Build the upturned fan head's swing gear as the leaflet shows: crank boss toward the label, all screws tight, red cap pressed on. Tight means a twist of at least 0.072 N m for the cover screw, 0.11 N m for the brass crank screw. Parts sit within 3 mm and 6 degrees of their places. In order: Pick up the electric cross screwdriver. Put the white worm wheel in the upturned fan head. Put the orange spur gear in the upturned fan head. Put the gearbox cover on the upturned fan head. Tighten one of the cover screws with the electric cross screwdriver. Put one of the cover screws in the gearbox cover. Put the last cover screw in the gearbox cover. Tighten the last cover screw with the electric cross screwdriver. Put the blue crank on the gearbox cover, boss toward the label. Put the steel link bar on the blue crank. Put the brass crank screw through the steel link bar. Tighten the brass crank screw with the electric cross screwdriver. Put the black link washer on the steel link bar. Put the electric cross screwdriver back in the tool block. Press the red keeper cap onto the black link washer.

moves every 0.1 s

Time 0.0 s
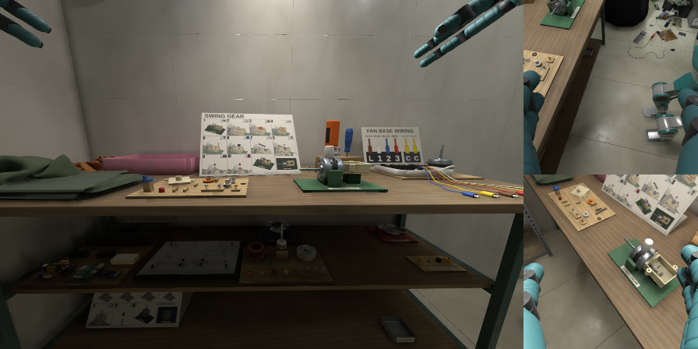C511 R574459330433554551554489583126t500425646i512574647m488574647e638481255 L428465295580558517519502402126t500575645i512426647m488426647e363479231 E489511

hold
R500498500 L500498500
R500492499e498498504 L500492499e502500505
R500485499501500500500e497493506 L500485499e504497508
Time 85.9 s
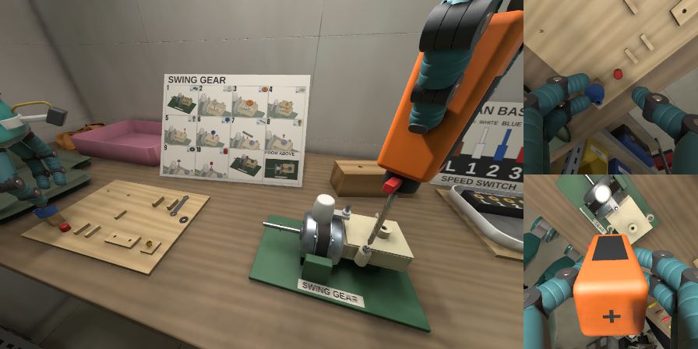C532 R534505285500600500581500559035t500474645i512526646m488526646e607452266 L400547312499600500550501414040t500529645i512472647m488472646e366463251 E505532

L466517503497498499500
L483519501
L495513500
hold
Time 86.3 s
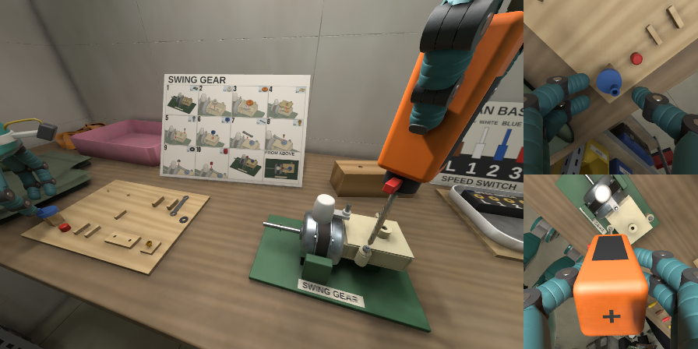C532 R534505285500600500581500559035t500474645i512526646m488526646e607452266 L393553312500600499551499414040t500529645i512472647m488472646e366466250 E505532

hold
L500500500
hold
R500500500
R500501500
R500503500
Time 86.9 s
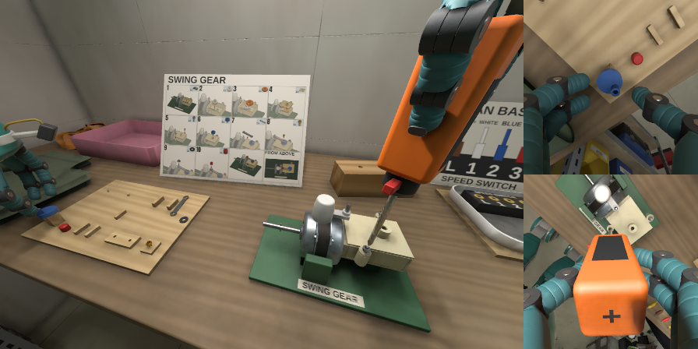C532 R534506285500600500581500559035t500474645i512526646m488526646e607452266 L393553312500600499551499414040t500529645i512472647m488472646e366466250 E505532

R500503500501500500500
R500503500
hold
R500500499
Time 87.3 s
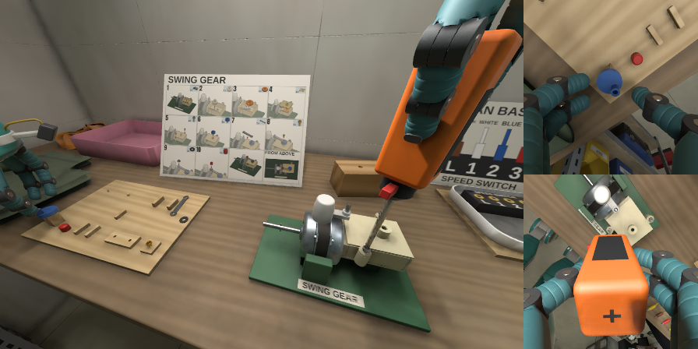C532 R534507285500600501581500559035t500474645i512526646m488526646e607453266 L393553312500600499551499414040t500529645i512472647m488472646e366466250 E505532

hold
R500500500
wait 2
R500501500
R500503500
R500504500
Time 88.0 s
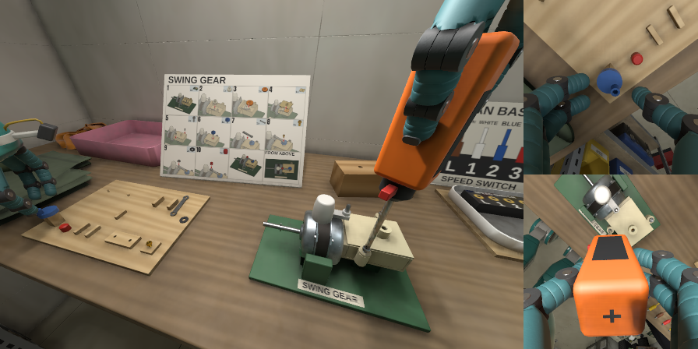C532 R534508285500600501581500559035t500474645i512526646m488526646e607453266 L393553312500600499551499414040t500529645i512472647m488472647e366466250 E505532

R500505500
hold
Ri500475491m500476492
hold
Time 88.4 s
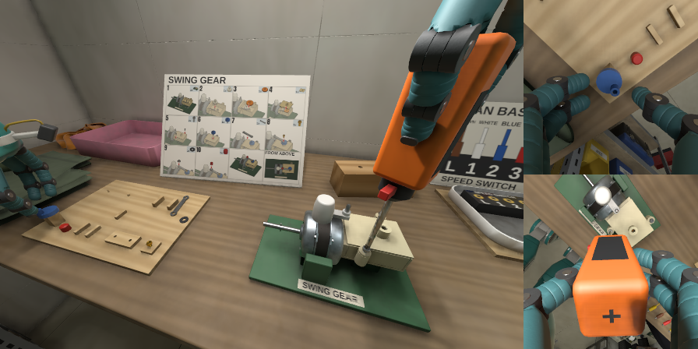C532 R534508285500600501581500559035t500474645i512526646m488526646e607453266 L393553312500600499551499414040t500529645i512472647m488472647e366466250 E505532

hold
R501504499
hold
hold
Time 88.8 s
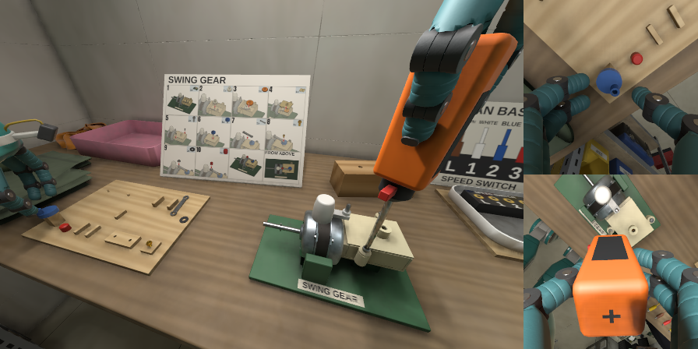C532 R534508285500600501581500559035t500474645i512526646m488526646e607453266 L393553312500600499551499414040t500529645i512472647m488472647e366466250 E505532

R501504500
hold
hold
R501505500
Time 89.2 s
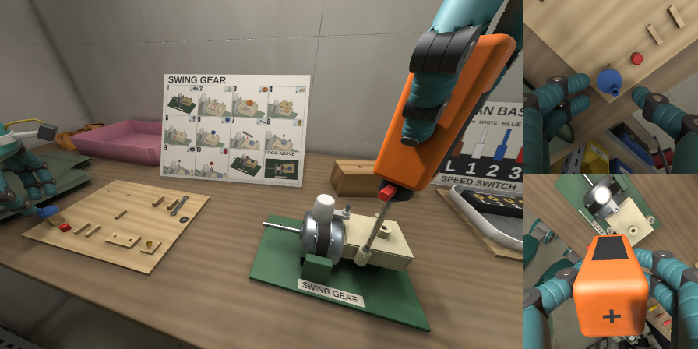C532 R534508285500600501581500559035t500474645i512526646m488526646e607453266 L393553312500600499551499414040t500529645i512472647m488472646e366466250 E505532

hold
hold
hold
hold
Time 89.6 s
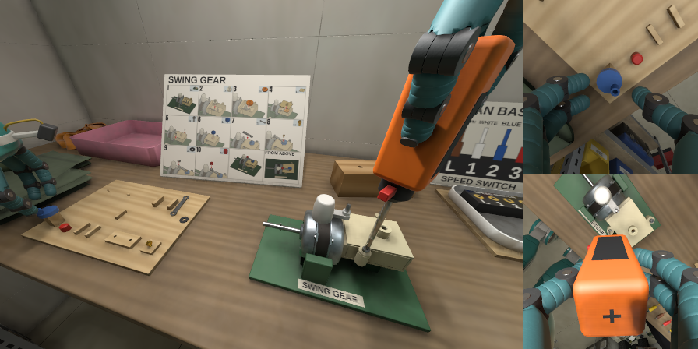C532 R534508285500600501581500559035t500474645i512526646m488526646e607454266 L393553312500600499551499414040t500529645i512472647m488472647e366466250 E505532

hold
hold
hold
R501505499
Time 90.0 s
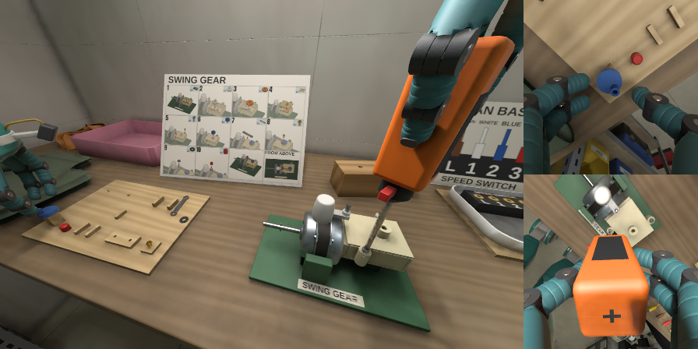C532 R534508285500600501581500559035t500474645i512526646m488526646e607454266 L393553312500600499551499414040t500529645i512472647m488472647e366466250 E505532

hold
hold
hold
hold
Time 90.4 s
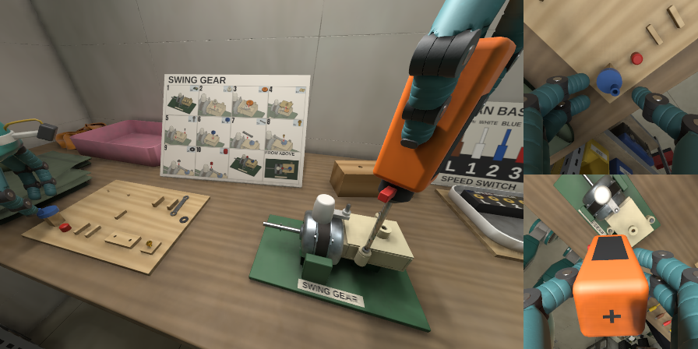C532 R534508285500600501581500559035t500474645i512526646m488526646e607454266 L393553312500600499551499414040t500529645i512472647m488472646e366466250 E505532

hold
hold
hold
R500505500
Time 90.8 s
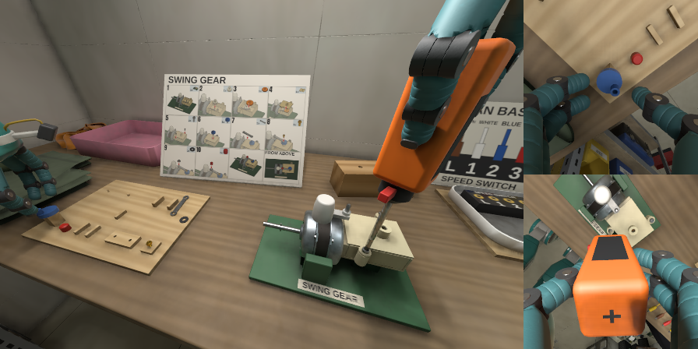C532 R534508285500600501581500559035t500474645i512526646m488526646e607454266 L393553312500600499551499414040t500529645i512472647m488472647e366466250 E505532

hold
hold
hold
R501505499
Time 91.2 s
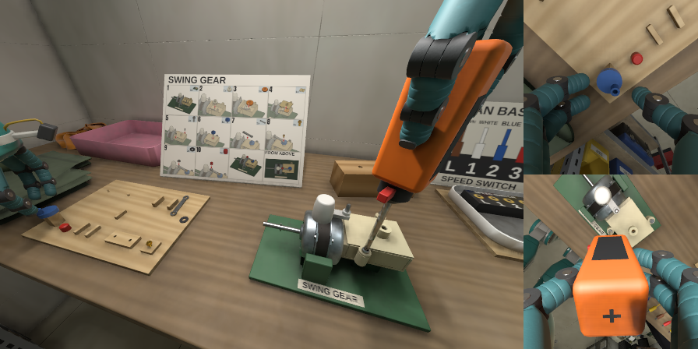C532 R534509285500600501581500559035t500474645i512526646m488526646e607454266 L393553312500600499551499414040t500529645i512472647m488472647e366466250 E505532

hold
hold
hold
hold
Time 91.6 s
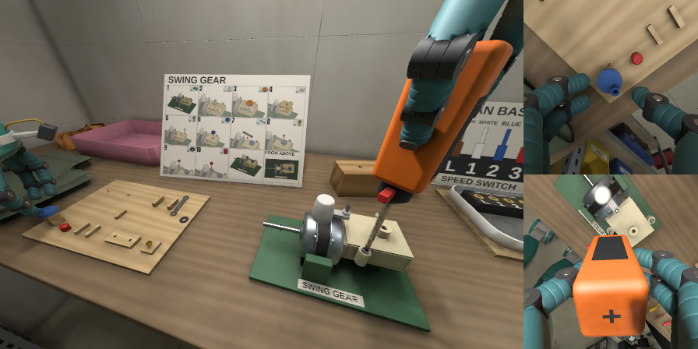C532 R534509285500600501581500559035t500474645i512526646m488526646e607454266 L393553312500600499551499414040t500529645i512472647m488472646e366466250 E505532

hold
R501504500
hold
hold
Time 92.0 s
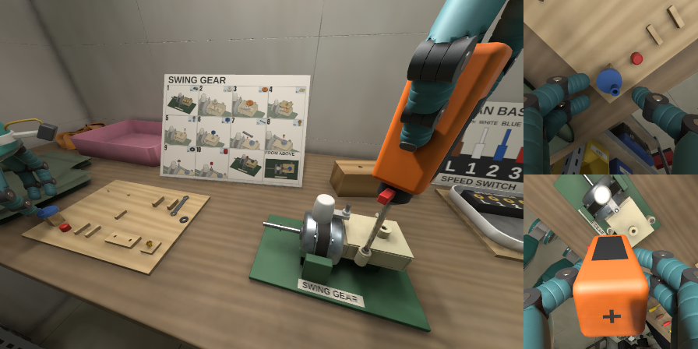C532 R534509285500600501581500559035t500474645i512526646m488526646e607454266 L393553312500600499551499414040t500529645i512472647m488472646e366466250 E505532

R501505500
hold
hold
hold
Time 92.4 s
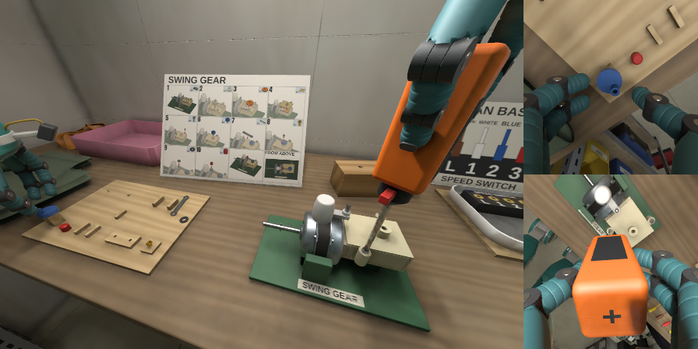C532 R534509285500600501580500560035t500474645i512526646m488527646e607454266 L393553312500600499551499414040t500529645i512472647m488472646e366466250 E505532

hold
hold
hold
hold
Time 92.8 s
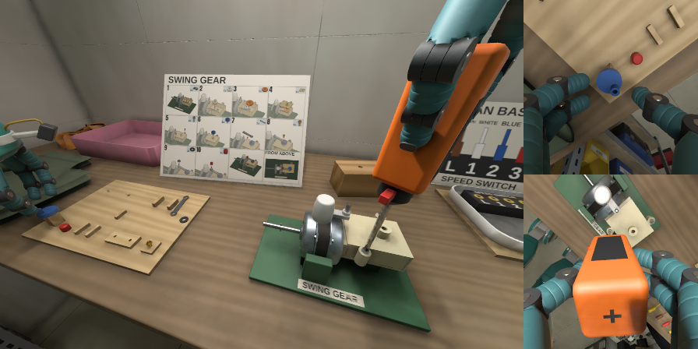C532 R534509285500600501580500560035t500474645i512526646m488527646e607454266 L393553312500600499551499414040t500529645i512472647m488472647e366466250 E505532

hold
hold
hold
hold
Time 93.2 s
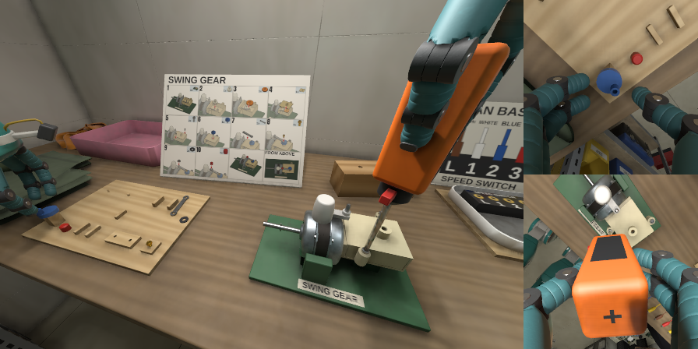C532 R534509285500600501580500560035t500474645i512526646m488527646e607454266 L393553312500600499551499414040t500529645i512472647m488472646e366466250 E505532

Rt500530487i500476492
hold
hold
hold
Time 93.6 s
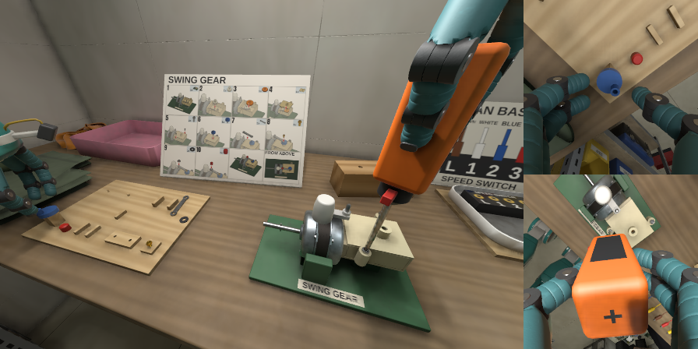C532 R534509285500600501580500561035t500474645i512526646m488528646e607454266 L393553312500600499551499414040t500529645i512472647m488472646e366466250 E505532

hold
R501503500499487500500
R501502500499474500500
R500500499500481500500
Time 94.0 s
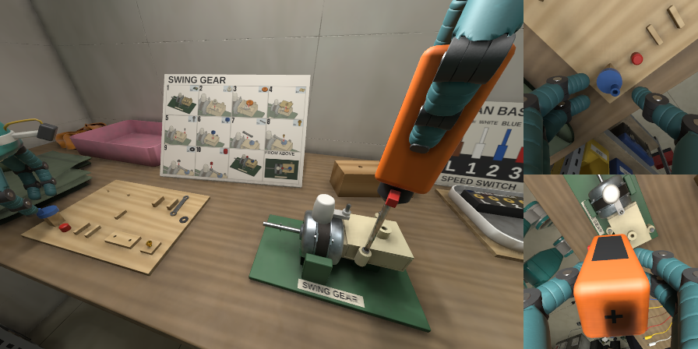C532 R534509285499600501563500577035t500474645i512527646m488527646e607455266 L393553312500600499551499414040t500529645i512472647m488472647e366466250 E505532

R500498499500493500500
R500496500
R500495500
hold
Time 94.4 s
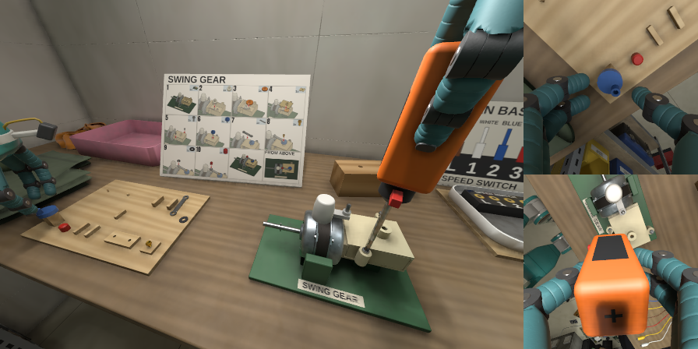C532 R534508285499600501561500579035t500474645i512527646m488527646e607455266 L393553312500600499551499414040t500529645i512472647m488472647e366465250 E505532

R499495500
hold
R500500500
hold
hold
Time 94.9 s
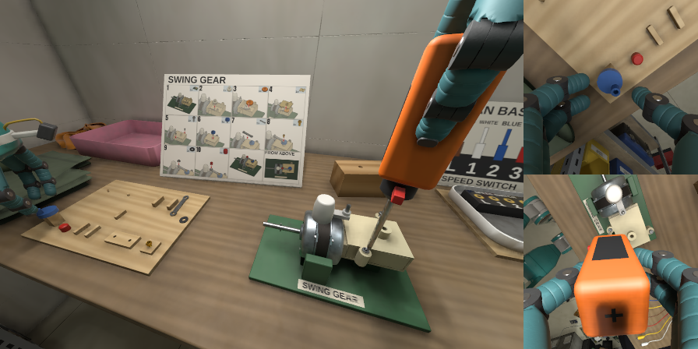C532 R534507284499600501561500579035t500474645i512527646m488527646e607454266 L393553312500600499551499414040t500529645i512472647m488472646e366465250 E505532

hold
R500500500
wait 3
R500494500
R501488500
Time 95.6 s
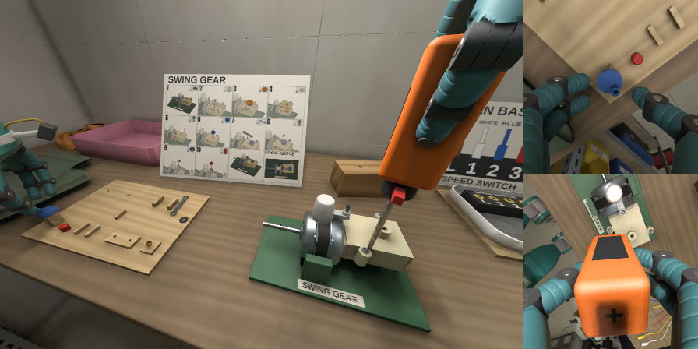C532 R534508284499600501561500579035t500474645i512527646m488527646e607454266 L393553312500600499551499414040t500529645i512472647m488472646e366466250 E505532

R503483503500502500500
R508482508499504500500
R518488520500510500500
R527496530500515500500
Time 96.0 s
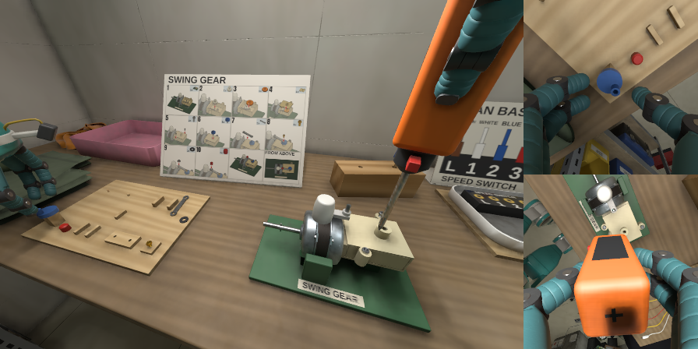C532 R538501289499600500567500574035t500474645i512527646m488527646e609451264 L393553312500600499551499414040t500529645i512472647m488472646e366466250 E505532

R530504532500517500500
R527508528500515500500
R516510517500508499500 L500500500
R505509506
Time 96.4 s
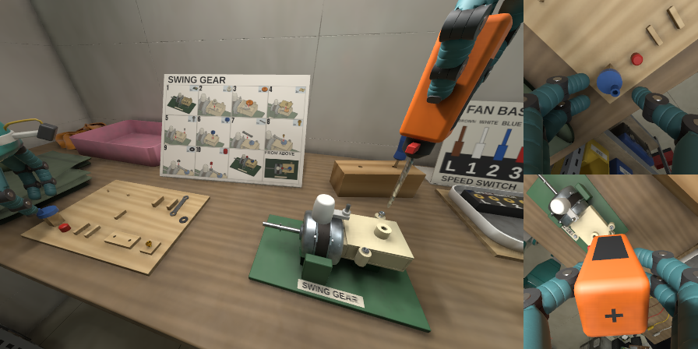C532 R548503300499600500580501560035t500474645i512527646m488527646e612453261 L393553312500600499551499414040t500529645i512472647m488472646e366466250 E505532

R500506500
R499502499501500500500
hold
hold
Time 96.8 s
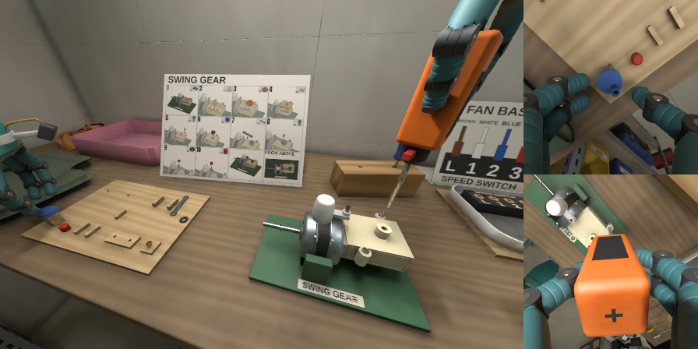C532 R549505300500600501581500559035t500474645i512527646m488527646e613454261 L393553312500600499551499414040t500529645i512472647m488472646e366466250 E505532

hold
hold
R500498500
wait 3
R499500500
R499501500
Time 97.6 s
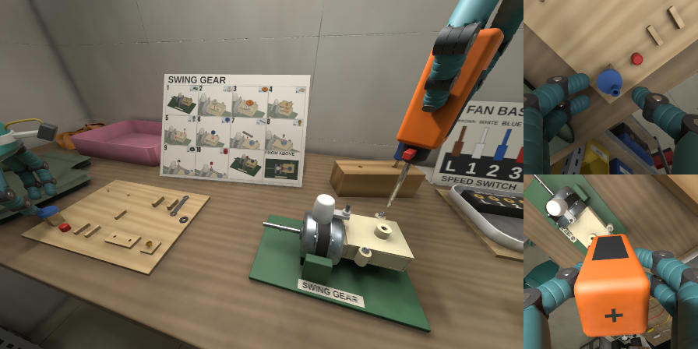C532 R549505300500600501581500559035t500474645i512527646m488527646e613454261 L393553312500600499551499414040t500529645i512472647m488472646e366466250 E505532

R499502499501500500500
R499503499502500500500
R500504499
R500504500
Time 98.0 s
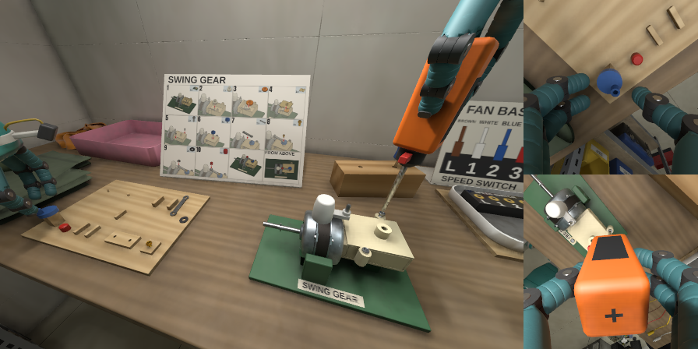C532 R548507300500600502581499559035t500474645i512527646m488527646e613455261 L393553312500600499551499414040t500529645i512472647m488472646e366466250 E505532

R500502500
R500501500
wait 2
R500501500
R500503500
R500504500
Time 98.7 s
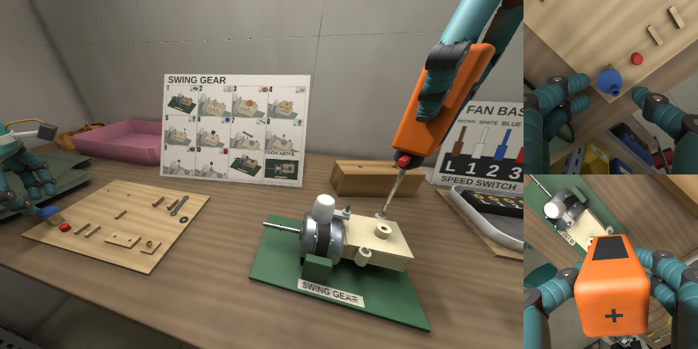C532 R548508300500600503581499559035t500474645i512527646m488527646e613455261 L393553312500600499551499414040t500529645i512472647m488472646e366466250 E505532

R500505499
hold
hold
hold
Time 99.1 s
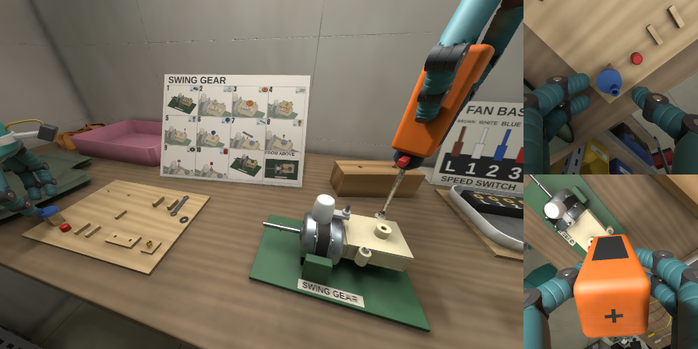C532 R548508300500600503581499559035t500474645i512527646m488527646e613455261 L393553312500600499551499414040t500529645i512472647m488472646e366466250 E505532

hold
hold
hold
R500505500
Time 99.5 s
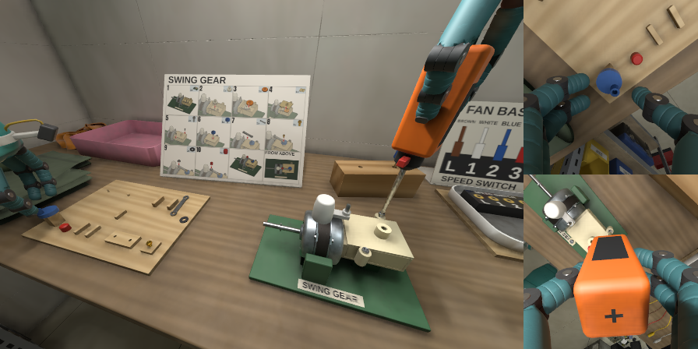C532 R548508300500600503581499559035t500474645i512527646m488527646e613455261 L393553312500600499551499414040t500529645i512472647m488472646e366466250 E505532

hold
hold
hold
hold
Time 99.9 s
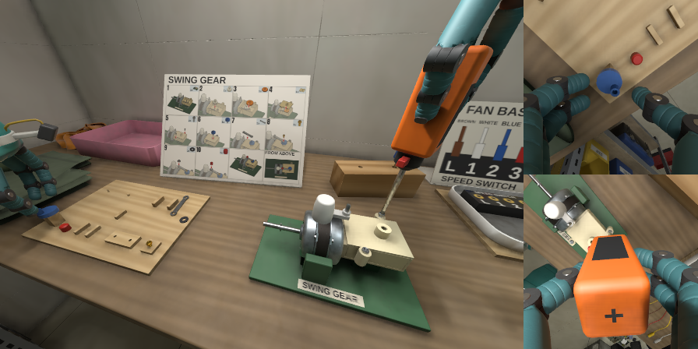C532 R548508300500600503581499559035t500474645i512527646m488527646e613456261 L393553312500600499551499414040t500529645i512472647m488472646e366466250 E505532

hold
hold
R500505499
hold
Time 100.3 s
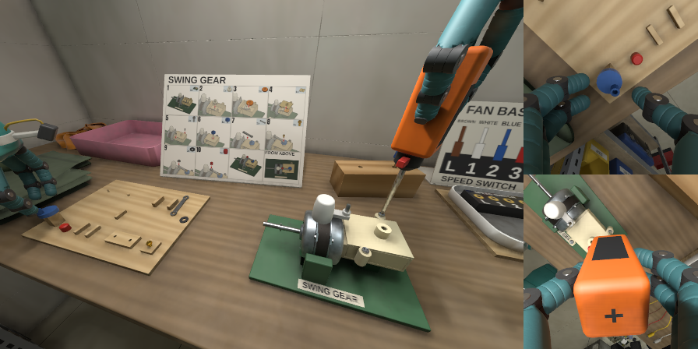C532 R548508300500600503581499559035t500474645i512527646m488527646e613456261 L393553312500600499551499414040t500529645i512472647m488472647e366466250 E505532

hold
R501505500
hold
hold
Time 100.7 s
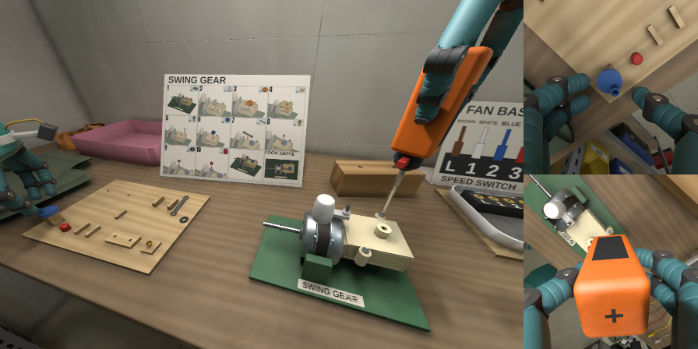C532 R548508300500600503581499559035t500474645i512527646m488527646e613456261 L393553312500600499551499414040t500529645i512472647m488472646e366466250 E505532

R500505500
hold
hold
hold
